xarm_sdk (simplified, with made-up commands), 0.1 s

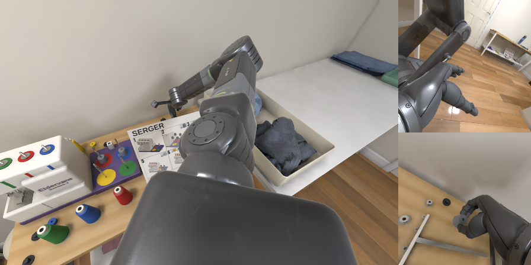R 284 -677 832, 0 0 -100, 54 -84 0, 23, tips 16 28 124, 24 66 125, 6 65 125, -9 40 60, -21 39 54. L -83 334 553, -77 44 -47, 51 86 -3, 96, tips 15 12 123, 21 -106 124, 4 -106 125, -13 -107 122, -28 -104 102. Base. Head -77 49. Camera 11 -79 1432, 14 -64 -75, -98 -22 1
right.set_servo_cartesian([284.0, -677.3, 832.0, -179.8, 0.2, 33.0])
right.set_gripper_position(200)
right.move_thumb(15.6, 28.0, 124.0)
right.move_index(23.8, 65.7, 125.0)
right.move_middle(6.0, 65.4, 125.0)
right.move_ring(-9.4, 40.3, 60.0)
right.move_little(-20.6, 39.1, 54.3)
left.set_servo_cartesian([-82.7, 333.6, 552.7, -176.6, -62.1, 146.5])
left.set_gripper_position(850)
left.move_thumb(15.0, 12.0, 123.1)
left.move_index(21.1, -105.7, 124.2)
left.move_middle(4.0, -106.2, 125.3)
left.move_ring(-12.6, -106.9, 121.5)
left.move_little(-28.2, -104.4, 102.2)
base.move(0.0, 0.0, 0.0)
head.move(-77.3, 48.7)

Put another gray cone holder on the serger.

right.set_servo_cartesian([298.5, -642.8, 877.3, -179.8, 0.2, 33.1])
right.set_gripper_position(69)
right.move_thumb(16.6, 50.0, 117.0)
right.move_index(21.8, 54.7, 122.0)
right.move_middle(6.0, 53.4, 121.0)
right.move_ring(-10.4, 41.3, 57.0)
right.move_little(-20.5, 39.0, 52.8)
left.set_servo_cartesian([-82.9, 333.9, 552.5, -176.3, -62.2, 146.2])
head.move(-77.1, 48.7)
